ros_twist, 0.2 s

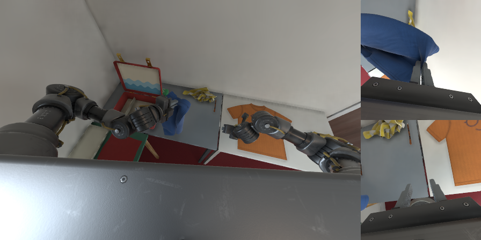R 432 -267 199, 47 1 -88, -14 -99 -8, 46. L 474 49 386, 74 -48 -47, 45 -17 88, 5. Base. Head 3 61. Camera 117 3 863, 48 3 -88, 5 -100 0

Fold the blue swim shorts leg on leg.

right_twist: {linear: {x: 0.000, y: 0.000, z: 0.000}, angular: {x: 0.00, y: 0.00, z: 0.00}}
right_gripper: {position: 0.046}
left_twist: {linear: {x: 0.000, y: 0.000, z: 0.000}, angular: {x: 0.00, y: 0.00, z: 0.00}}
left_gripper: {position: 0.000}
cmd_vel: {linear: {x: 0.000, y: 0.000}, angular: {z: 0.00}}
head: {pan: 0.00, tilt: 0.00}
